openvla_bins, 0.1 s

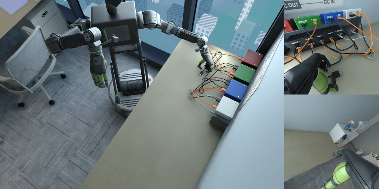R -189 -97 1184, 8 44 89, 10 89 -45, 96, tips 15 -12 123, 21 106 124, 4 106 125, -13 107 122, -28 104 102. L 460 -177 1731, -24 74 64, -78 -53 33, 20, tips 17 -22 106, 17 -71 107, 6 -43 74, -10 -40 67, -22 -39 60. Base. Camera 1526, -8 -44 -89

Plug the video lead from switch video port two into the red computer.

128 128 128 128 128 128 255 128 128 128 128 128 128 128 128 128 128 128 128 128 128 128 126 129 129 128 128 129 54 128 128 128 128 128 128 128 128 128 128 128 128 128 128 128 128 128 128
